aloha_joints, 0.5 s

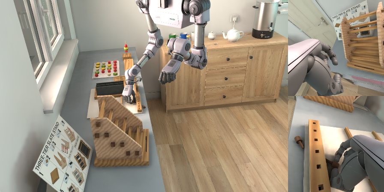R joints -23 1 86 35 -36 -34, 256 -195 5, -10 21 -97, 96 27 -4, 5, tips 16 32 108, 22 60 109, 5 43 75, -11 40 66, -27 37 60. L joints -6 1 139 0 -91 0, 401 276 377, 8 2 -100, -100 0 -8, 11, tips 15 -28 108, 22 -65 109, 5 -44 74, -11 -40 66, -27 -38 59. Torso joints 678. Base. Camera 1429 1147 1083, -60 -62 -50, -69 72 -6
[-0.105, 0.018, 2.421, -0.001, -1.592, 0.000, 0.11, 0.015, -0.028, 0.108, 0.022, -0.065, 0.109, 0.005, -0.044, 0.074, -0.011, -0.040, 0.066, -0.027, -0.038, 0.059, -0.406, 0.009, 1.510, 0.605, -0.634, -0.591, 0.05, 0.016, 0.032, 0.108, 0.022, 0.060, 0.109, 0.005, 0.043, 0.075, -0.011, 0.040, 0.066, -0.027, 0.037, 0.060, 0.678, 0.000, 0.000, 0.000]

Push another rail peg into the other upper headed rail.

[-0.105, 0.018, 2.422, -0.002, -1.593, 0.000, 0.11, 0.015, -0.028, 0.108, 0.022, -0.064, 0.109, 0.005, -0.044, 0.074, -0.011, -0.040, 0.065, -0.027, -0.037, 0.058, -0.405, 0.011, 1.504, 0.608, -0.632, -0.595, 0.00, 0.016, 0.035, 0.107, 0.022, 0.056, 0.107, 0.005, 0.044, 0.071, -0.011, 0.040, 0.063, -0.027, 0.037, 0.056, 0.678, 0.000, 0.000, 0.000]
